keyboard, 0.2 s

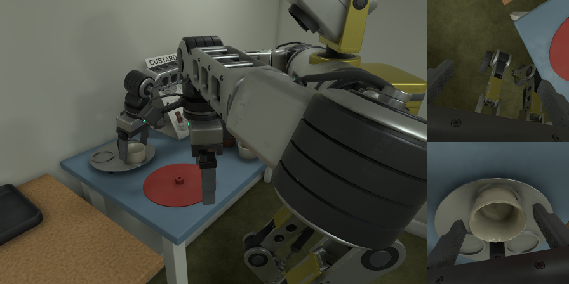R -239 410 743, -22 97 9, -39 0 -92, 88. L -17 292 426, 0 100 0, -14 0 99, 110. Base. Camera 463, 0 46 89, 100 0 0

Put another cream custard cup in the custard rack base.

R> d8 r23 s1 l1
